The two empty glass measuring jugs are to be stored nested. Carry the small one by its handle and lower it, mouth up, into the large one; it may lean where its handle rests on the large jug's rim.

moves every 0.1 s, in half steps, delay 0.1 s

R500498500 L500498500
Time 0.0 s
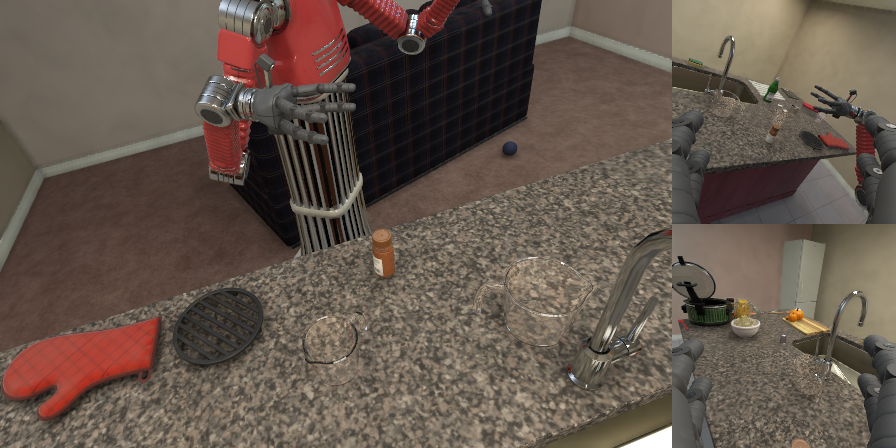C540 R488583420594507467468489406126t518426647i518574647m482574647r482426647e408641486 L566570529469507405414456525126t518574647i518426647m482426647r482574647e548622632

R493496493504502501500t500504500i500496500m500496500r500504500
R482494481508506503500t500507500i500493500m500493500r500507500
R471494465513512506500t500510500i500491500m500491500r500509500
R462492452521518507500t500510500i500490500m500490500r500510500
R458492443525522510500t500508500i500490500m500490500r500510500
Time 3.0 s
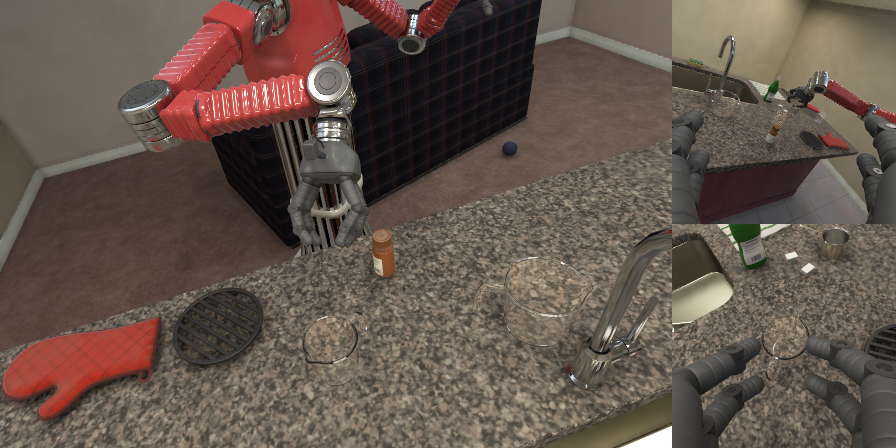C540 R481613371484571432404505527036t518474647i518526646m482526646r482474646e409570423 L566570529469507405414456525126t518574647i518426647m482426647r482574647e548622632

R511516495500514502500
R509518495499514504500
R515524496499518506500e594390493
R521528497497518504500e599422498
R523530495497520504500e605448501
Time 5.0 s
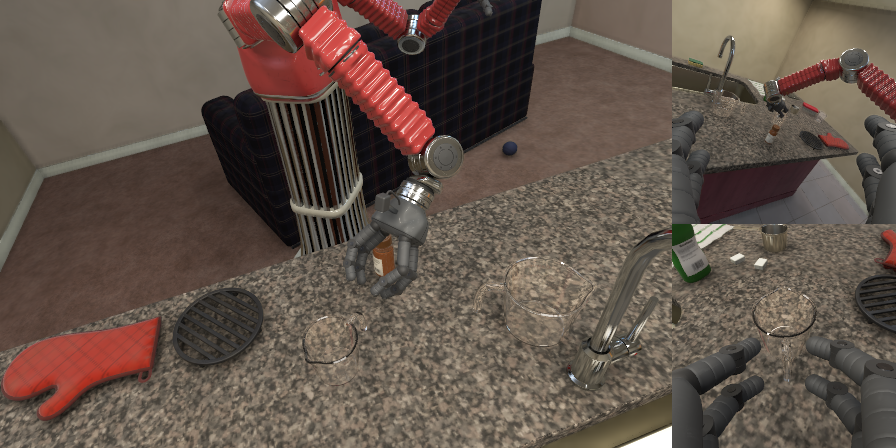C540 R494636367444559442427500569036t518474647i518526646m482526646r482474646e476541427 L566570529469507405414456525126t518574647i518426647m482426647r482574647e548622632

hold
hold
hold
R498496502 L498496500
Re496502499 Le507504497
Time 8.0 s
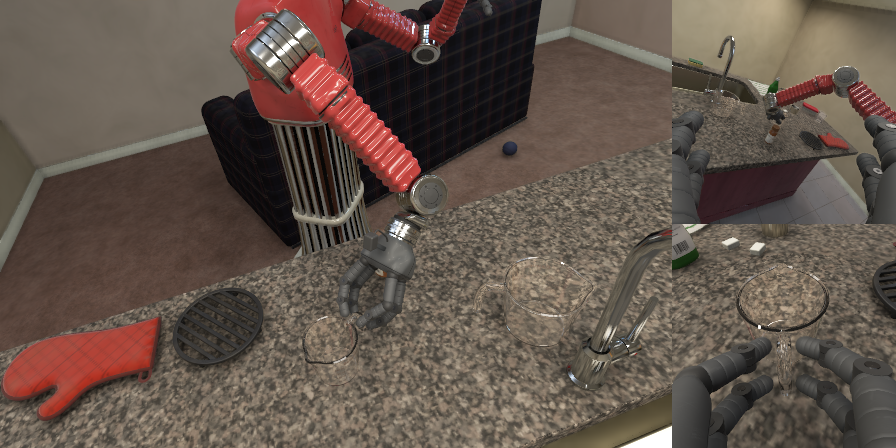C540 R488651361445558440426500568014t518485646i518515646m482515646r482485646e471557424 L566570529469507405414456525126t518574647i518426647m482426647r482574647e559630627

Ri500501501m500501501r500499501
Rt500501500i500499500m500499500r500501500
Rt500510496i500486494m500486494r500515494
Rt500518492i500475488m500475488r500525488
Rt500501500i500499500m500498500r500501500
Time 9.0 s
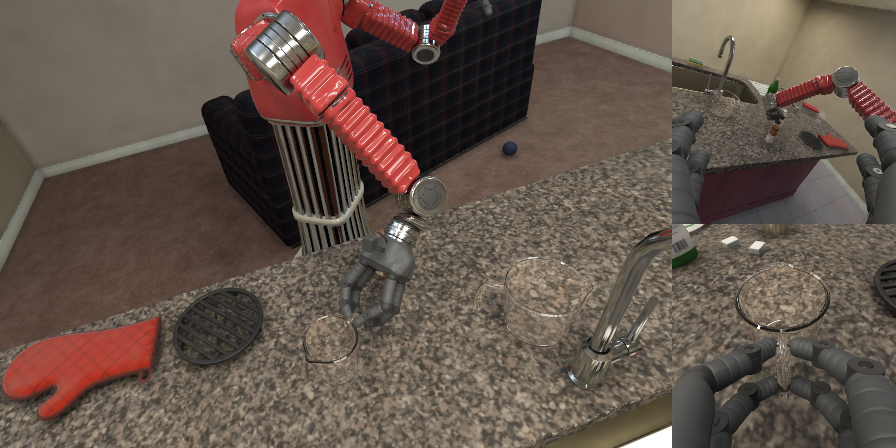C540 R488651362445559440426500568006t518488645i518511645m482511645r482489645e471556424 L566570529469507405414456525126t518574647i518426647m482426647r482574647e559630627

hold
hold
hold
R498484500
R498470500
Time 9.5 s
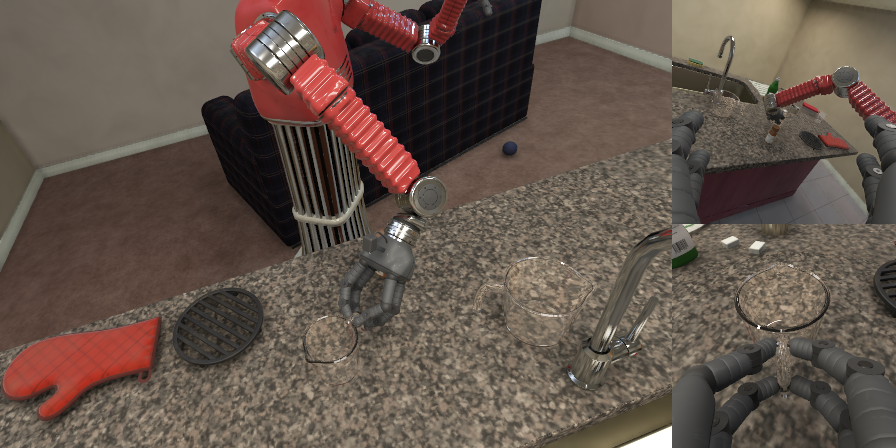C540 R488650362445559440426500568006t518488645i518511645m482511645r482489645e470556424 L566570529469507405414456525126t518574647i518426647m482426647r482574647e559630627

R500458502500498500500
R500450502
R500430502498496500500
R498412502498494502500
R503400505498490502500
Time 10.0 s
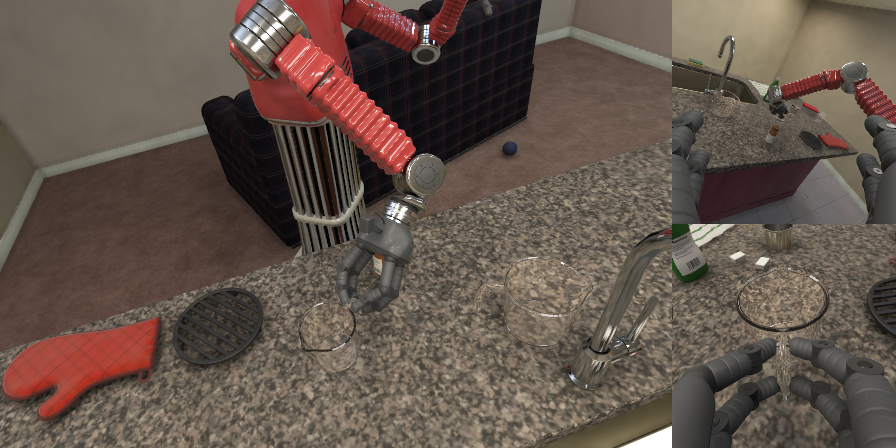C540 R488636361448559439424500565006t518488645i518511645m482511645r482489645e464546426 L566570529469507405414456525126t518574647i518426647m482426647r482574647e559630627

R511400508500486502500
R529412510500478502500e467454516
R546430515498470502500 L500498502
R558454518498464500500e484476510
R562472519498464500500e484494500
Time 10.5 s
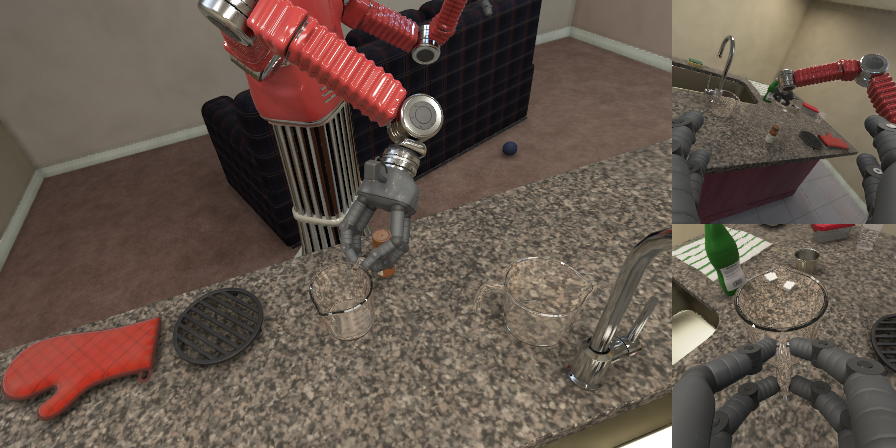C540 R498617364462559429412500547006t518488645i518511645m482511645r482489645e456535429 L566570529469507405414456525126t518574647i518426647m482426647r482574647e559630627

R562484519498464500500e491504495
R562492519498464502500
R562494519498464502500
R564494521500462500500
R564494519500462500500
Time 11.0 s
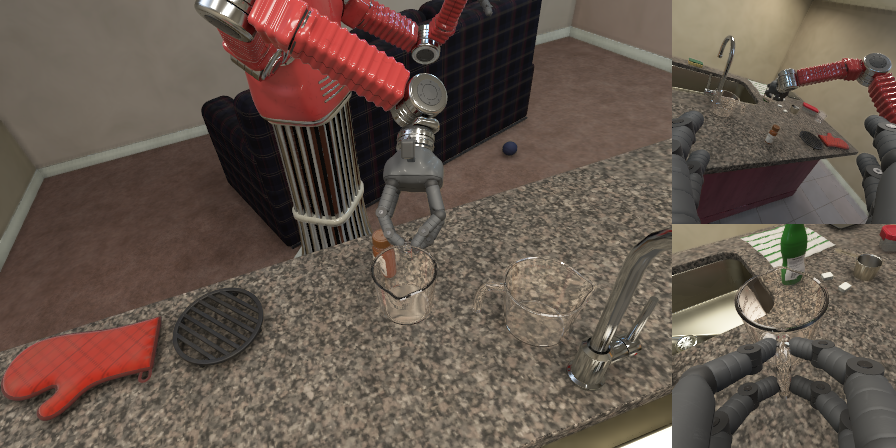C540 R515615368487559420401500516006t518488645i518511645m482511645r482489645e456534429 L567570529469507405414456525126t518574647i518426647m482426647r482574647e559630628

R560496517498464500500
R556496516498466500500
R552496518498470500500
R538494514498478500500i500475486r500524487
R525496510500484498500
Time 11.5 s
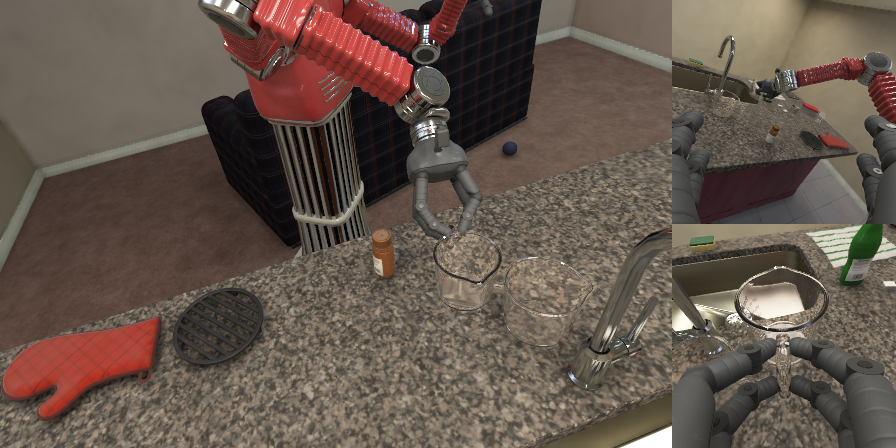C540 R529615372508559419401500490006t518488645i518511645m482511645r482489645e457534430 L567570529469507405414456525126t518574647i518426647m482426647r482574647e559630628

R512494504
hold
R498494502498500500500
hold
hold
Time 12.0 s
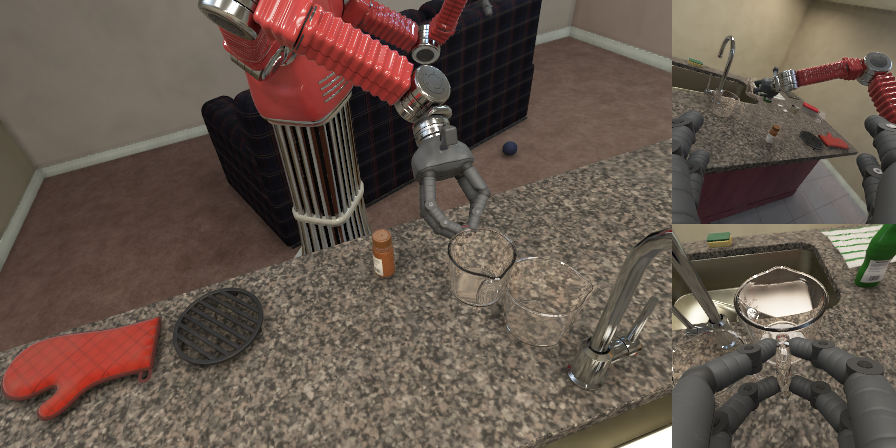C540 R532615372513559420401500484006t518488645i518511645m482511645r482489645e457534430 L567570529469507405414456525126t518574647i518426647m482426647r482574647e559630628

hold
R496496499
hold
hold
hold
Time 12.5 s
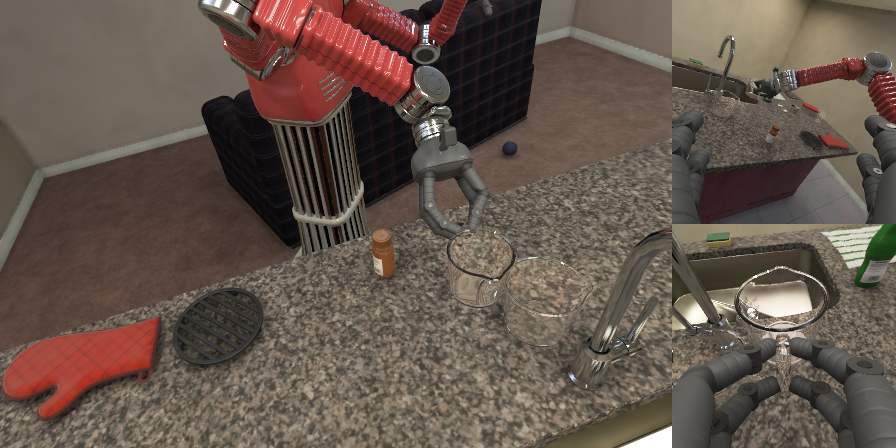C540 R532615372513559420401500484006t518488645i518511645m482511645r482489645e457534430 L566570529469507405414456525126t518574647i518426647m482426647r482574647e559630628

R515494506496494499500
R535496511496488499500e511514495
R558498517494482499500e518524490
R572500519494478497500e529522496
R580502522494474497500
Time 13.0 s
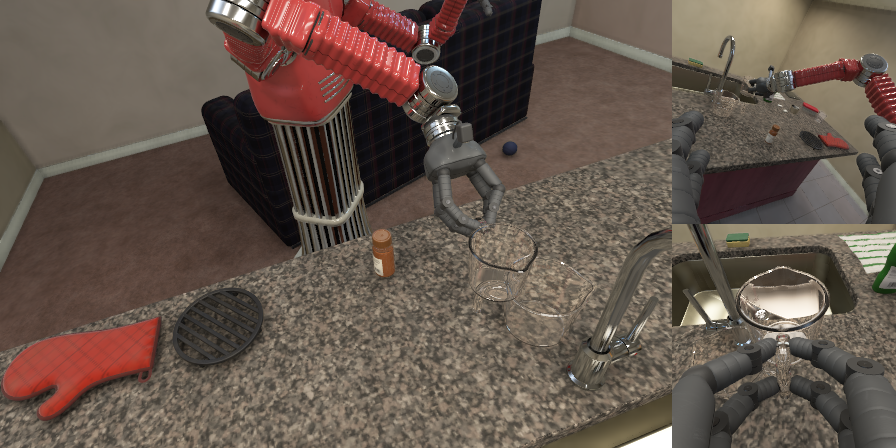C540 R543616375522557421404500473006t518488645i518511645m482511645r482489645e461538429 L566570529469507405414456525126t518574647i518426647m482426647r482574647e559630628

R576510521496476499500
R558522517498482500500
R535540509500488500500
R514548502502494500500
R502550500504498501500
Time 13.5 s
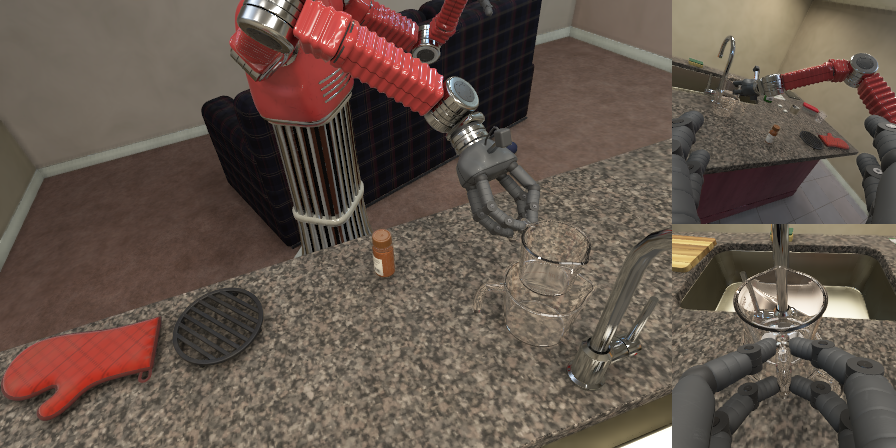C540 R557623378533557425408499460006t518488645i518511645m482511645r482489645e470541430 L567570529469507405414456525126t518574647i518426647m482426647r482574647e559630628

R498546502504500501500
R498540500506500503500
R500534500508500503500r500524488
R500530500508500503500
R498522500508498503500
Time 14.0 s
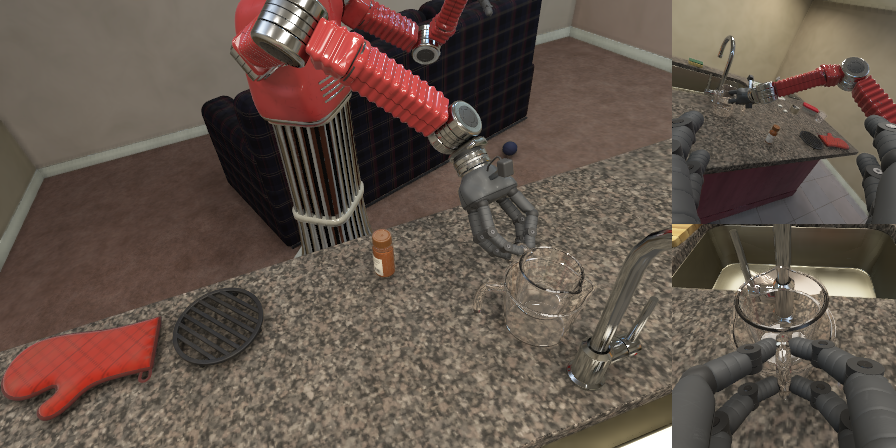C540 R557636377531562428408500460006t518488645i518511645m482511645r482489645e474548429 L567570529469507405414456525126t518574647i518426647m482426647r482574647e559630628

R498516500508500503500
R498512500506500503500
R500508502504500503500
R498504500502500500500
R498504500502500500500
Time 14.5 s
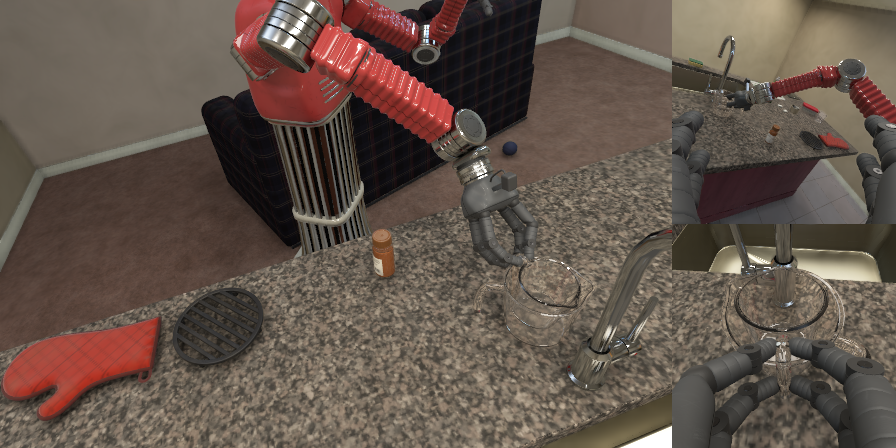C540 R557641377529568433409499460006t518488645i518511645m482511645r482489645e476550429 L567570529469507405414456525126t518574647i518426647m482426647r482574647e559630627

hold
hold
hold
R498496500500500500500t500509496i500487494m500487495r500512495
Rt501500500i500499500m500499500r500501500
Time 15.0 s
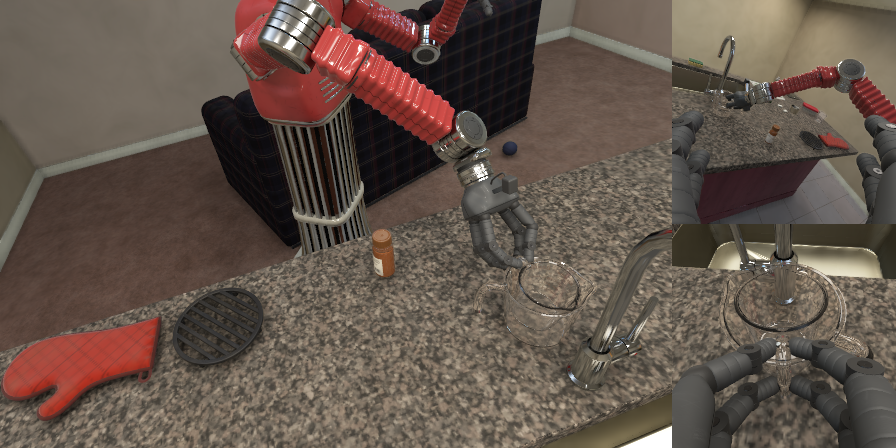C540 R557642377529569434409499459007t518488645i518511645m482511645r482489645e476550429 L567570529469507405414456525126t518574647i518426647m482426647r482574647e559630627

Rt500499500i500501500m500501500r500499500
hold
Rt500500499i500500499
Rm500500499
R495490503t500498500i500502500m500502500r500498500
R495476509i500502500m500502500
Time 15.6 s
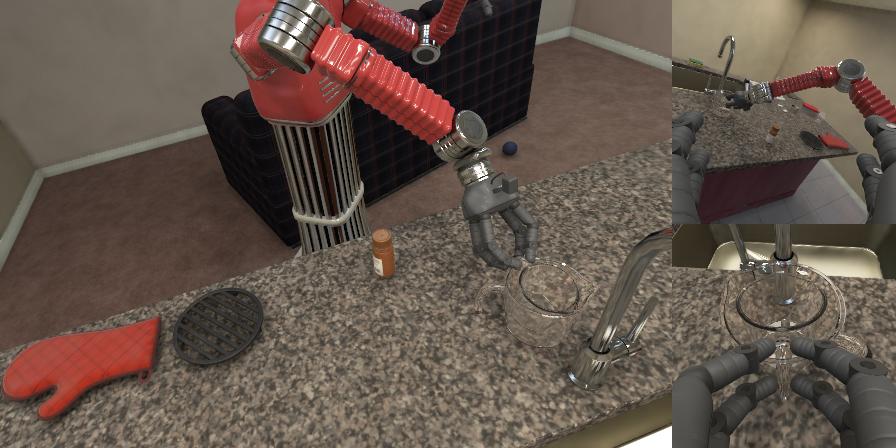C540 R557642377529569433409499460011t519486645i518513645m482513645r482487645e476550429 L566570529469507405414456525126t518574647i518426647m482426647r482574647e559630627

R491458517t500497500i500503500m500503500r500497500
R489444523t500493501i500507501m500507501r500493501
R483432534t500490501i500511501m500511501r500489501
R475424545t500488501i500513501m500513501r500487501e450464497
R472422553t500488500i500513500m500513500r500487500e443474492
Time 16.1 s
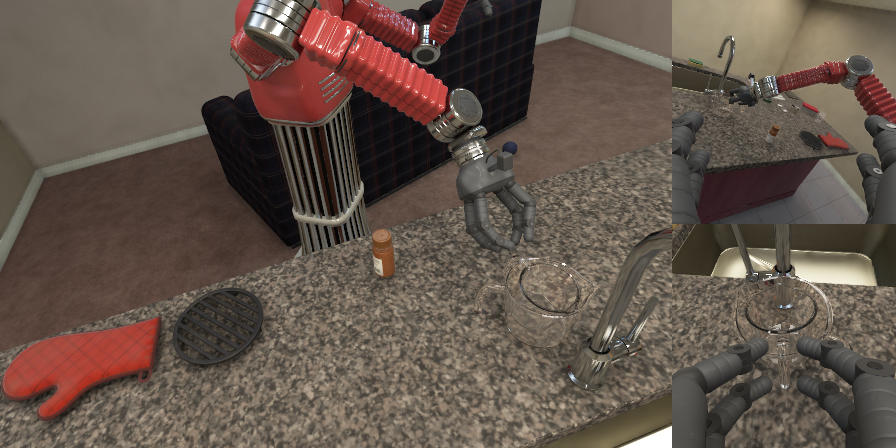C540 R555629383529569433409499459030t519476647i518522646m482522646r482478646e467541429 L567570529469507405414456525126t518574647i518426647m482426647r482574647e559630627

R475430549t500488500i500513500m500513500r500487500
R480440542i500510500
R486458530t500495500
R490474517r500497500
R495488505
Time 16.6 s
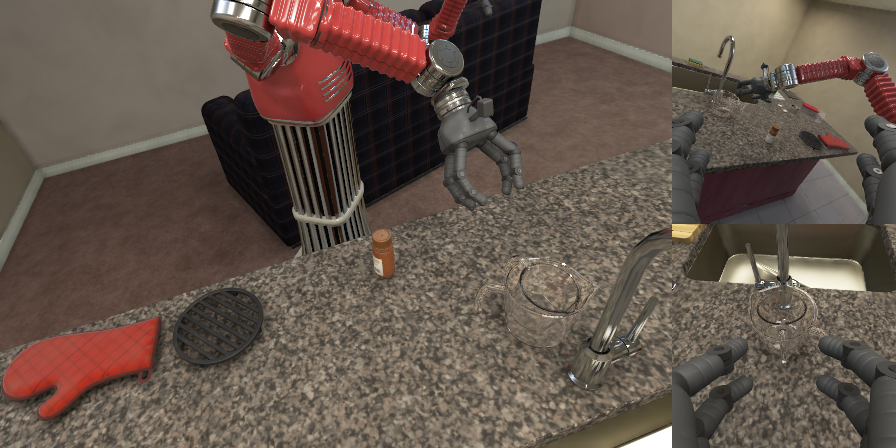C540 R550614394529568433409500459059t519463647i518537647m482537646r482463646e459535430 L567570529469507405414456525126t518574647i518426647m482426647r482574647e559630627

hold
hold
hold
hold
hold
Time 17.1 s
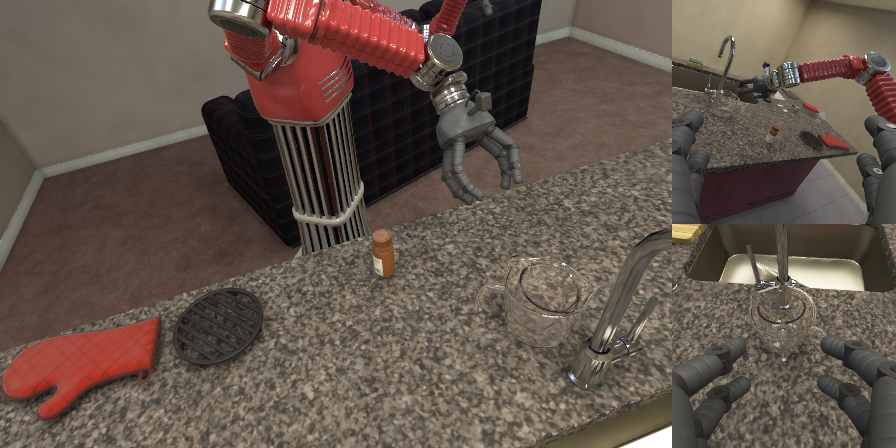C540 R549614394529569433409499460060t519462647i518538647m482537646r482462646e459535430 L566570529469507405414456525126t518574647i518426647m482426647r482574647e559630628

hold
hold
hold
hold
hold
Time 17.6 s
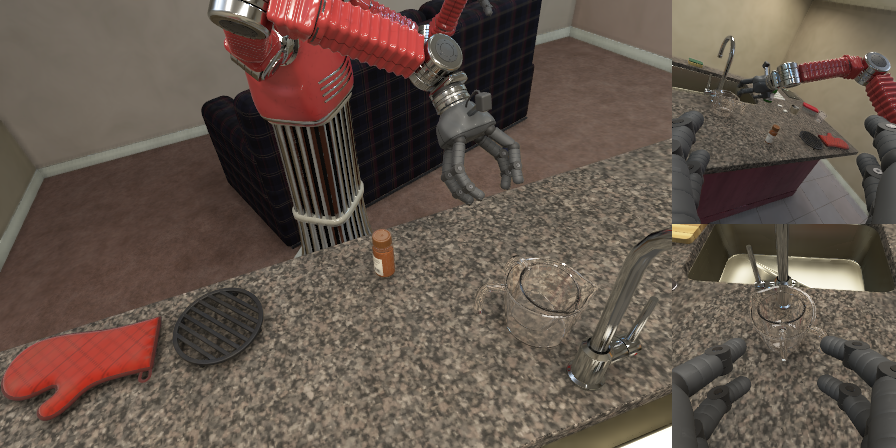C540 R549614394529569433409499459060t519462647i518538647m482537646r482462646e459535430 L566570529469507405414456525126t518574647i518426647m482426647r482574647e559630628

hold
hold
hold
hold
hold
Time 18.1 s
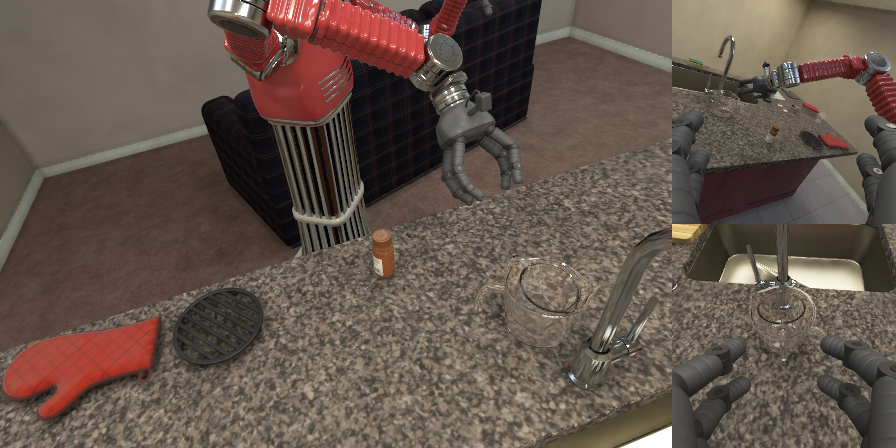C540 R549614394529569433409499459060t519462647i518538647m482537646r482462646e459535430 L566570529469507405414456525126t518574647i518426647m482426647r482574647e559630628

done
